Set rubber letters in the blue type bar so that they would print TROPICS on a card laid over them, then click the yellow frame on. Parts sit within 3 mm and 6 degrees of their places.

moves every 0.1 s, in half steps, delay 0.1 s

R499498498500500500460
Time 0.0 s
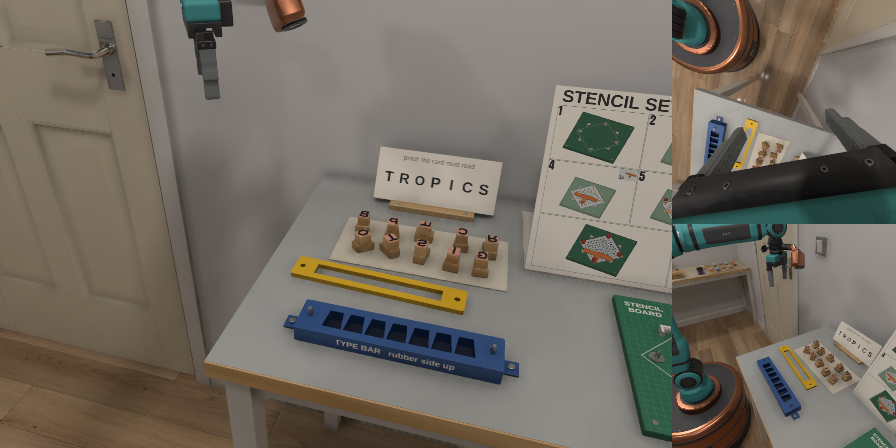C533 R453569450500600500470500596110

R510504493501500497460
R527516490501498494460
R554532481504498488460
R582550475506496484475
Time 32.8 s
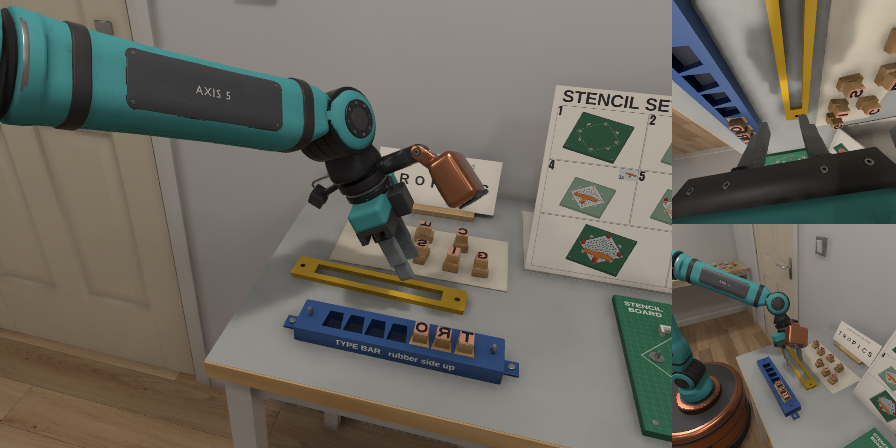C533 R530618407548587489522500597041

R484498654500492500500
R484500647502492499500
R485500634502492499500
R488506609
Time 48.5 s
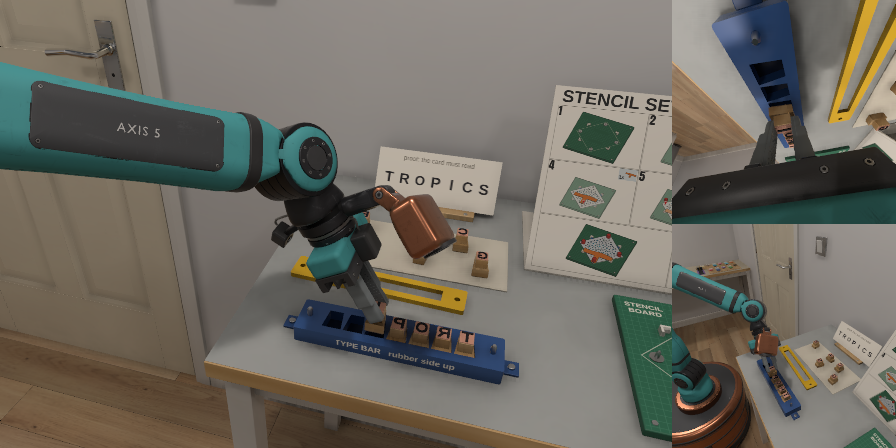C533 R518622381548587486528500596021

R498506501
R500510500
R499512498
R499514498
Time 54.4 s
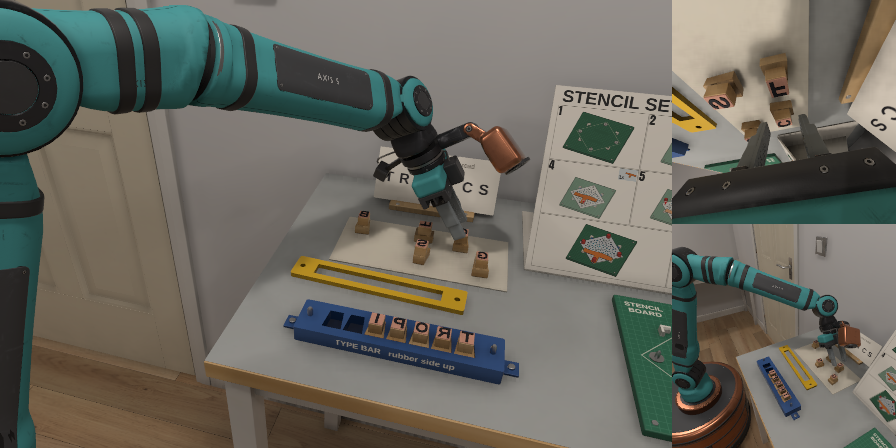C533 R558626437550585487524500597041

hold
hold
R499498498500500500460
hold
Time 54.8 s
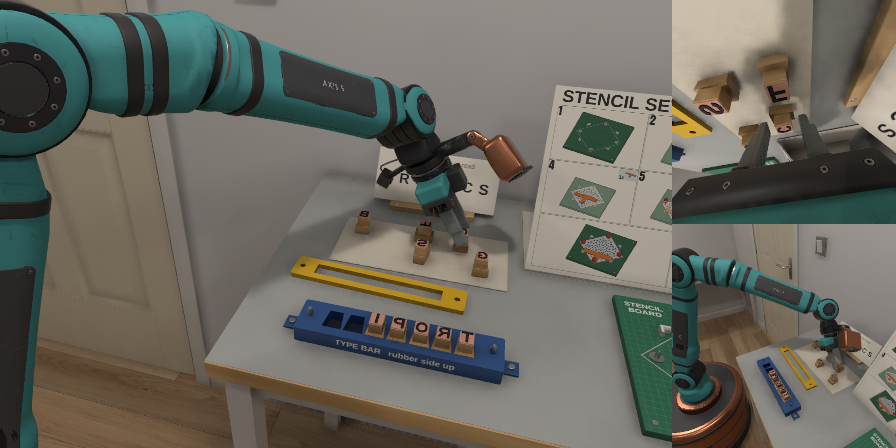C533 R558628436550585487525500597028

hold
hold
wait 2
R499476498
R499454498
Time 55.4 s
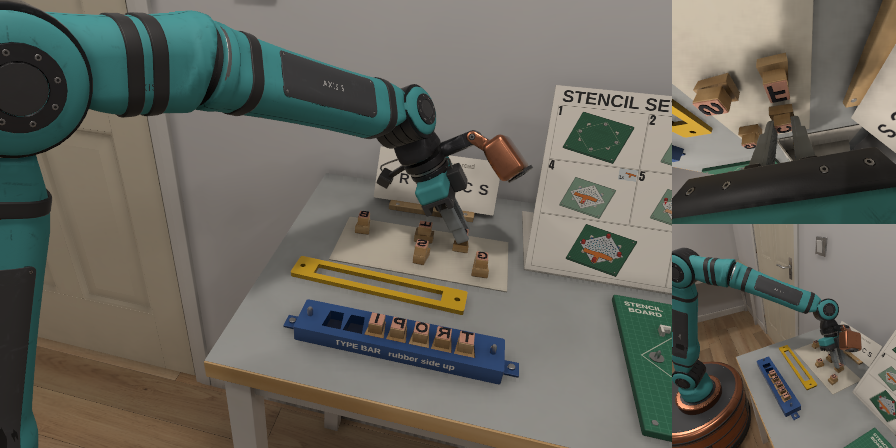C533 R558627437550586487524500597021

R497428495
R491416489
R477424472
R459442453
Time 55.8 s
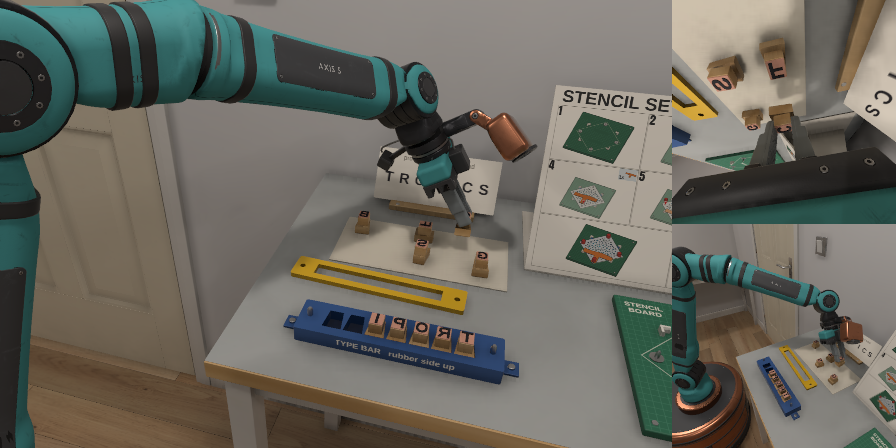C533 R557617435550586487525500597021

R438466428
R422484410500502500500
R411492398
R405496392
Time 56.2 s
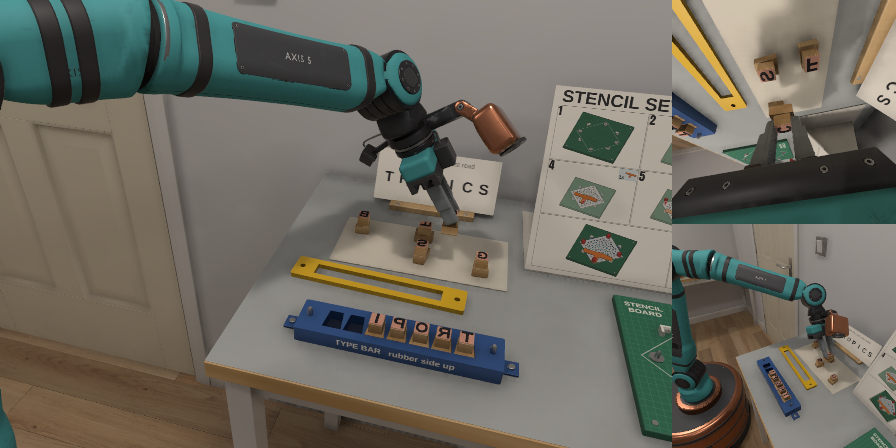C533 R546613423550585487525500597021

R403498389
R402498387498502501500
R402498387
R400498389500504500500
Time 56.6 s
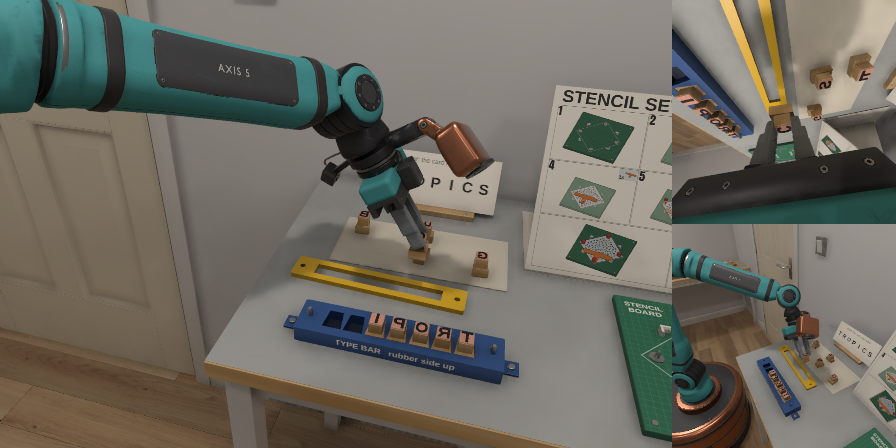C533 R531613405550585487526500597021

R402498392
R407500396
R419510410
R434524426498502501500
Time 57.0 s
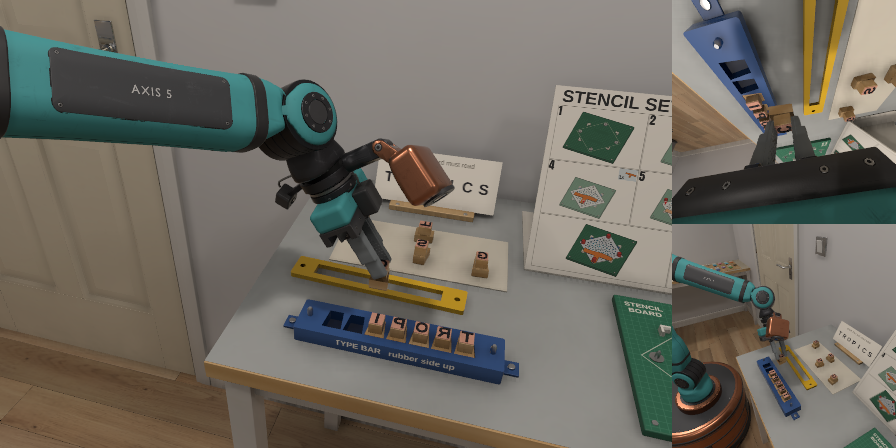C533 R515613387551585486527500596021

R456536452
R478544474
R491538489
R495528496
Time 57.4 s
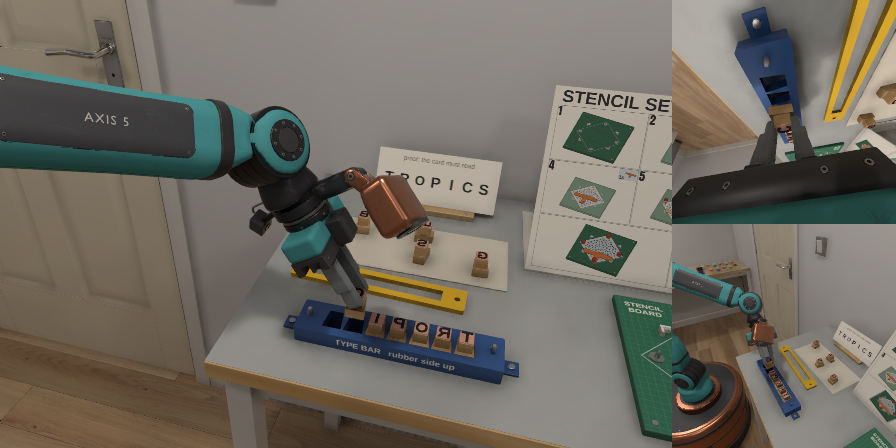C533 R511619383550585485528501596021

R497514499
hold
hold
hold
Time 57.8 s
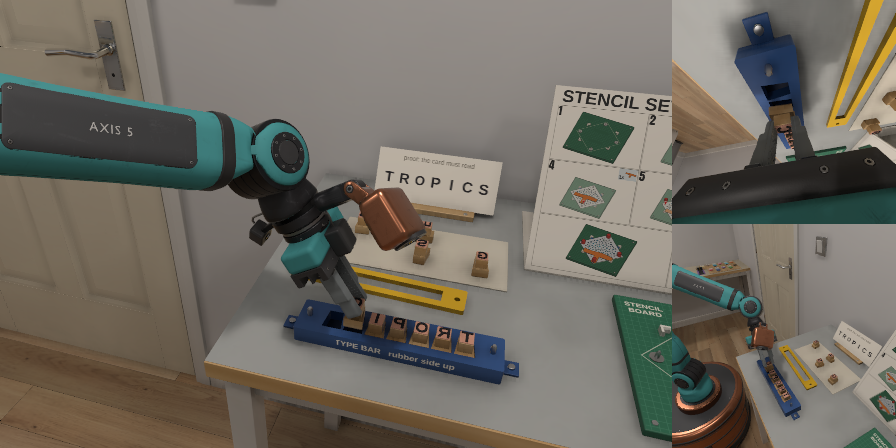C533 R511621383550585485528501596021

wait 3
R499500498
R499504498
R499508498
R497510499
R497512499
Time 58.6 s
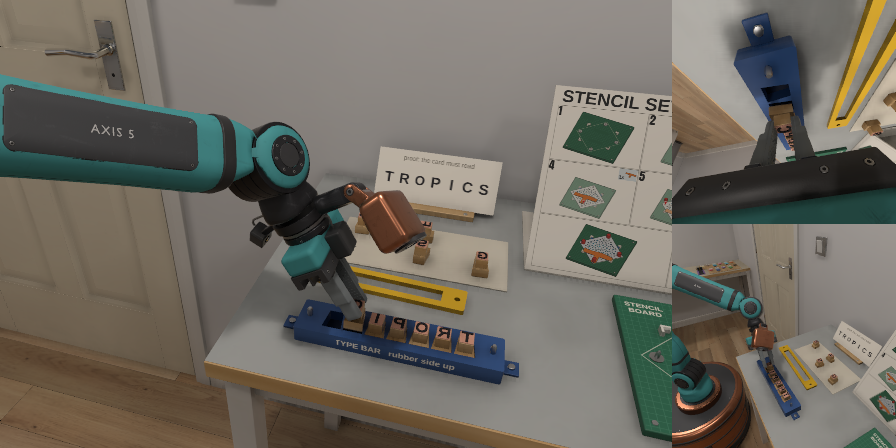C533 R511623383550585485528500596021

R497512499
R500514500
R499514498501500502500
R499514498
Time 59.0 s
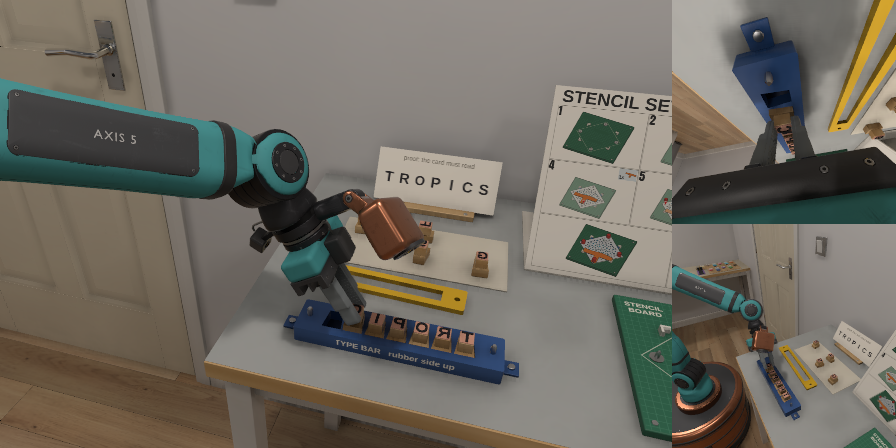C533 R511625383550585485528500596021

R499512498
hold
hold
hold
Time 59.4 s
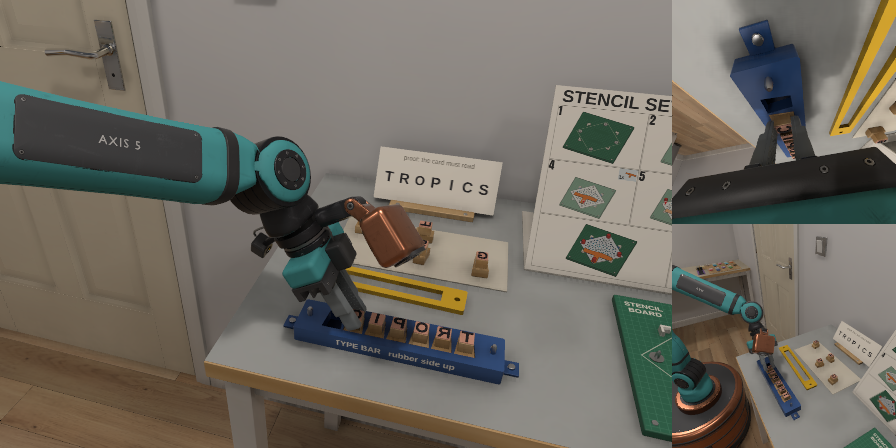C533 R511627383550586486527500596021

hold
R499500498500500500520
hold
hold
hold
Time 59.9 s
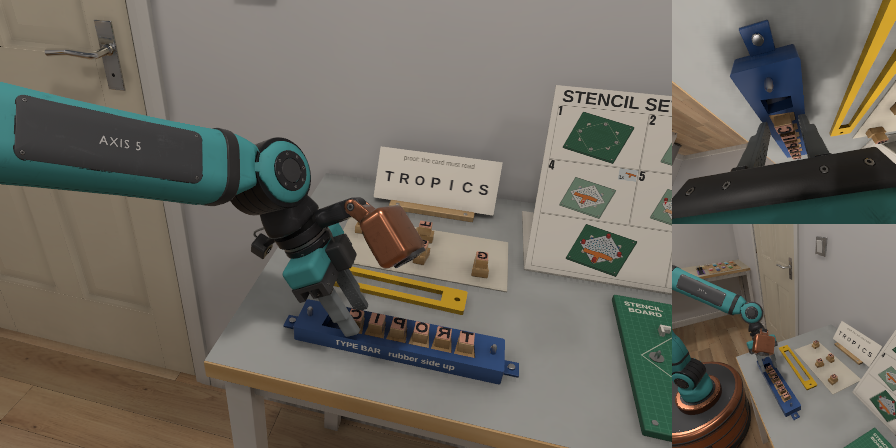C533 R511627383549586486527500596041

R497496499
R497482499
R498462501
R506446513
R516444532502502499500
R533456562500504500500
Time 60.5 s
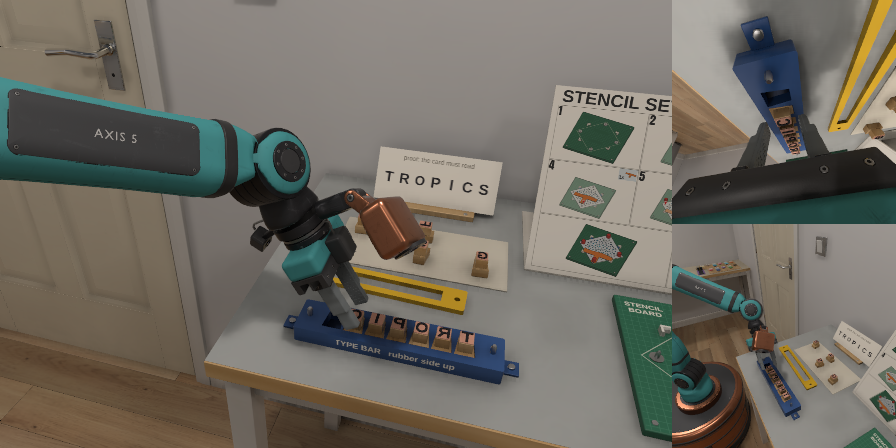C533 R512621384549586486528500596041

R551474588500504500500
R563488610501506502500
R569496622501506502500
R569498627501506502500
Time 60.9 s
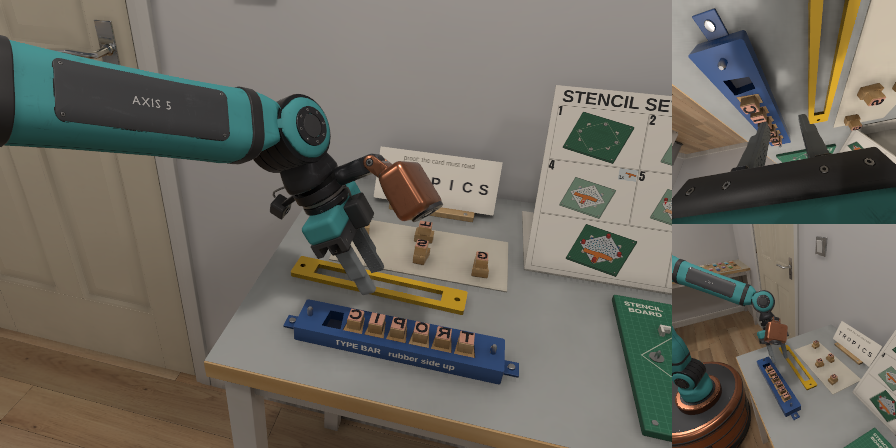C533 R520618398549586485530500595041

R570498629501506502500
R569500622501506502500
R561500611
R548508588501504502500
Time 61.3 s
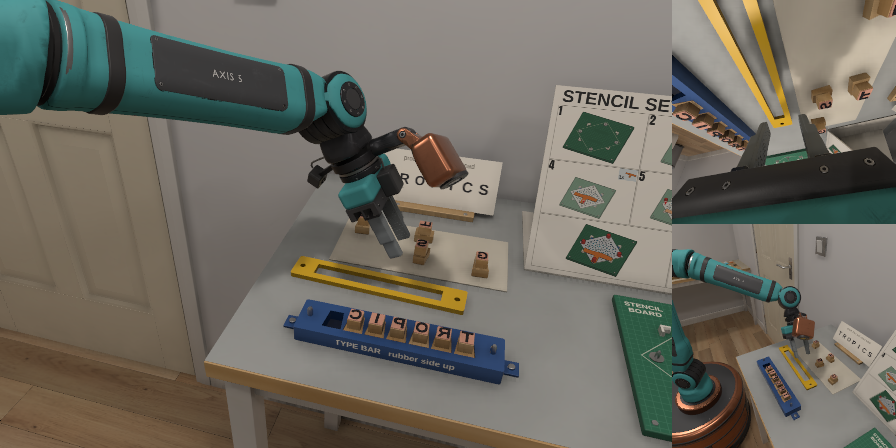C533 R532618420547587483534501594041

R533518562
R520522535502502499500
R510520515
R503512505
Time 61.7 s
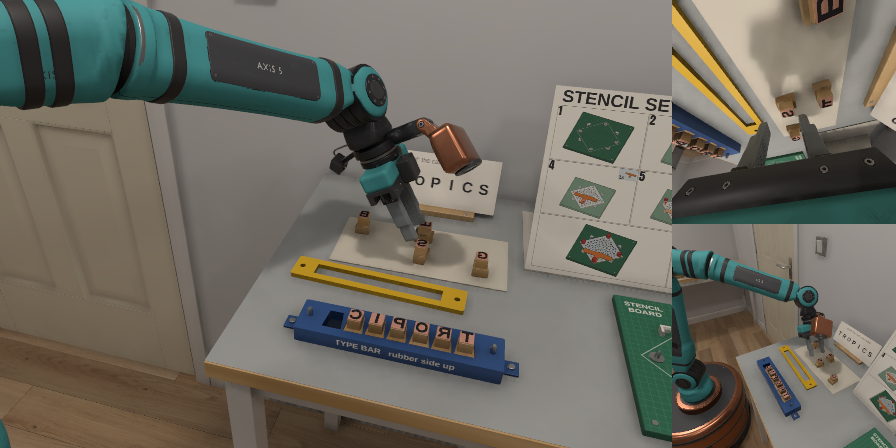C533 R537621428546587482535500594041

hold
R499500498
hold
hold
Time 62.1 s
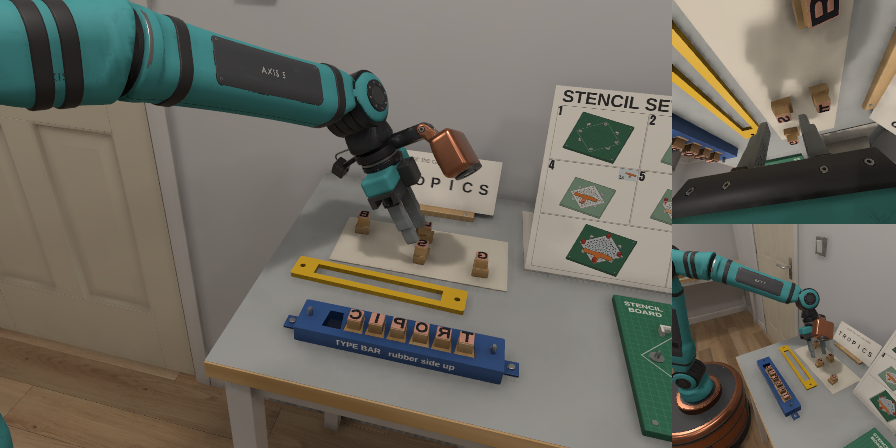C533 R537622429547587483535500594041

R505510497500498500500
R513524494500496500500
R517534493
R516532492
R510520493
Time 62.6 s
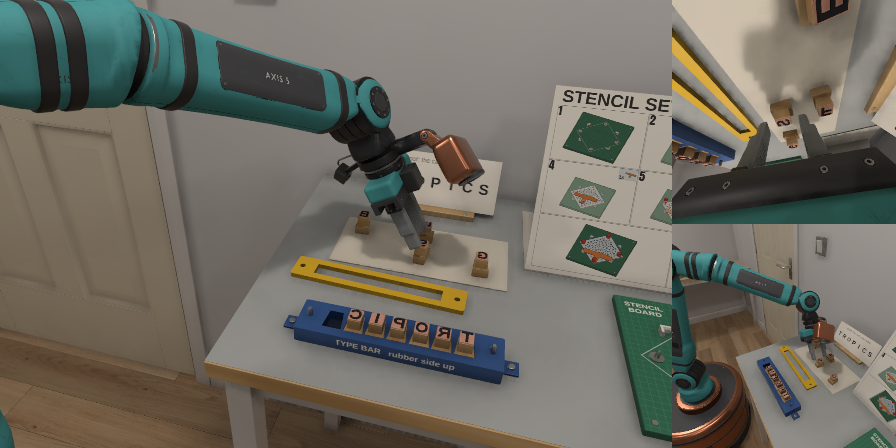C533 R539626428547587483533500594041

R504510495
hold
R501498497500500500460
hold
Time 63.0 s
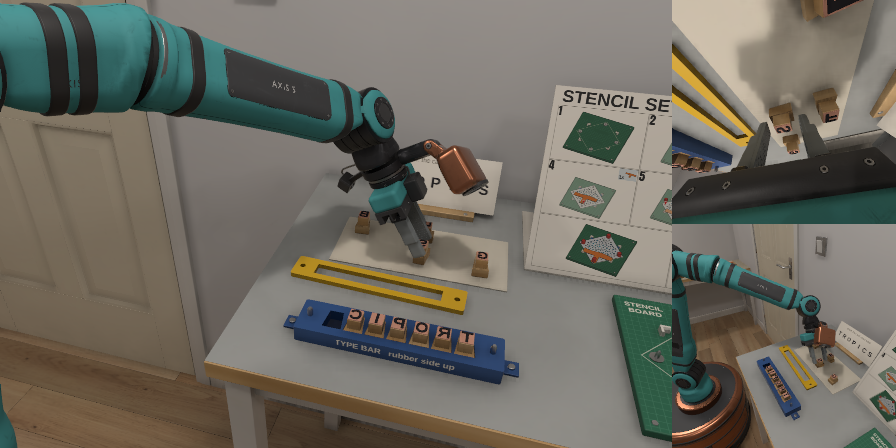C533 R540628428547587483533500594039

hold
R499498498
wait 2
R498476497
R498452497500498500500
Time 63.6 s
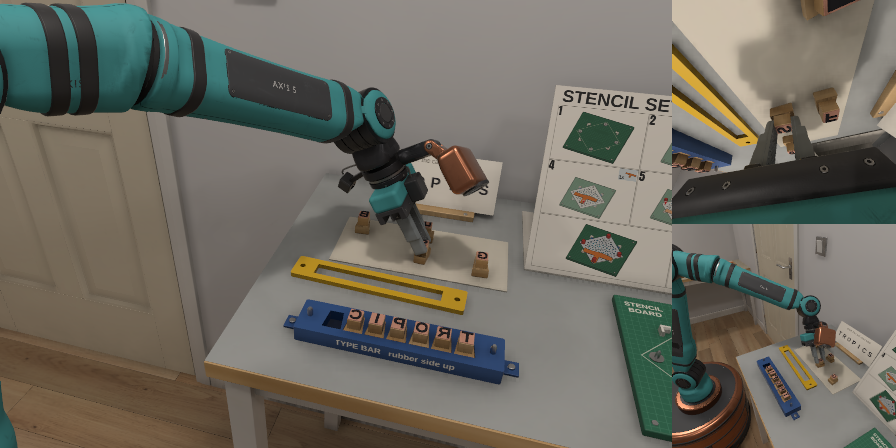C533 R540628428547587483533500594021

R496426493500492500500
R491414489500482500500
R481424479502456499500
R472446468502432499500
